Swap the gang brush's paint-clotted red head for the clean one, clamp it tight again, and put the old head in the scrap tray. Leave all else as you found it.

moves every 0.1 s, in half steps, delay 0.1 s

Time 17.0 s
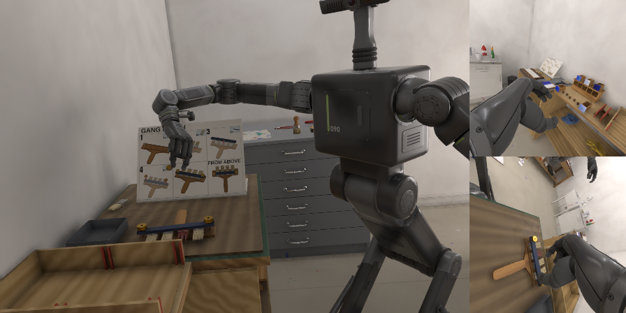C514 R451570508478594474572498431024t515519625i516573626m506544574r490540566l479539560e493521590 L584530357419558508530529591041t515482625i524426626m506426625r490460566l478461560e653582396

R500552483498464486500t500505499i500496499m500499500 L442510537478530487500t500499500
R497540490494464484500t500501500i500503500m500500501r500500501l500500501 L443510538479530488500
R495530497491466481500 L445510539479532488500t500498500
R493522500489468480500 L444512541481532489500
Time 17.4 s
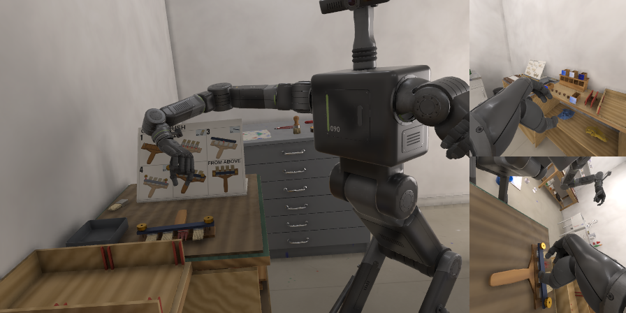C514 R452582504494595469587489452018t515523624i516569625m506543574r490540566l479539559e486525579 L573533365428568514551539577039t515481624i524427626m506427625r490460566l478461560e652580393

R492522501489468480500i499501500 L443512543481532489500
R490524503488470482500 L443512543481532492500
R492534501489474485500 L443514543481534492500
R493546503491480489500 L442516544481534492500
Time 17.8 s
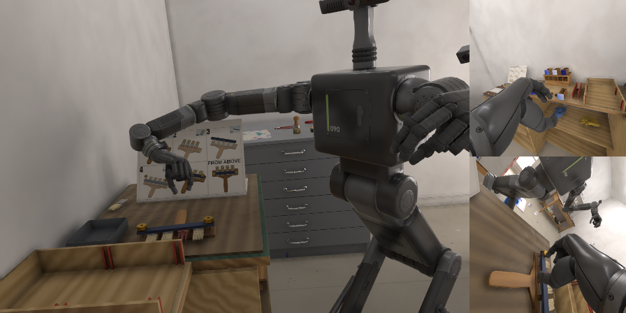C514 R451586504515591462593474474020t515522624i515571625m506543574r490540566l479539560e481532565 L561536374437576519570543557038t515480625i524427626m506427625r490460566l478461560e651575389

R499546502494488491500 L442516547483534493500
R499532502 L443516550483536493500
R502514501 L441516552485536494500
R502504501 L441516552483536496500
